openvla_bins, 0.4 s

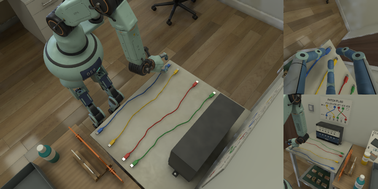R 121 -174 1214, 53 -18 83, 85 7 -53, 32, tips 0 -24 147, 21 12 147, -21 12 146. Base. Camera 1016, -5 -51 -86

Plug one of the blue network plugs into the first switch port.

145 133 154 130 132 129 44 128 132 126 124 125 126 132 125 126 128 128 128
